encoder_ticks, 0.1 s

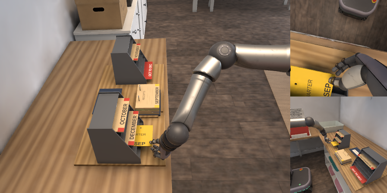R joints 96 8 52 79 74 63 115, 574 -44 827, 75 -51 -42, -35 24 -91, 12, tips 13 27 105, 20 52 106, 5 52 106, -8 34 55. Torso joints 765. Base. Camera 474 540 1561, 15 -76 -64, -99 -15 -6
3140,2138,2640,2946,2889,2770,3352,12,13,27,105,20,52,106,5,52,106,-8,34,55,765,0,0,2048

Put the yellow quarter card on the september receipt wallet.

3128,2148,2641,2886,2904,2749,3287,12,13,27,105,20,52,106,5,52,106,-8,34,56,765,0,0,2048
